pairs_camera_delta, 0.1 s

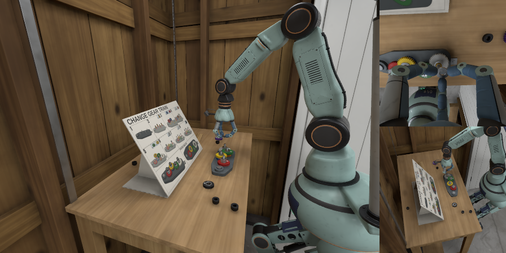R 170 53 897, 1 95 30, 79 -19 59, 20, tips 0 -19 132, 16 9 132, -15 8 132. Base. Camera 404, -2 -96 -29

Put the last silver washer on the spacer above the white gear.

position x=+7 y=+2 z=-12 rotation rx=-0.6 ry=+1.2 rz=+0.2 grip=-15 thumb thumb_x=+0 thumb_y=+8 thumb_z=-6 index index_x=-10 index_y=-7 index_z=-7 middle middle_x=+11 middle_y=-6 middle_z=-8 | base forward=+0 left=+0 turn_left=+0.0
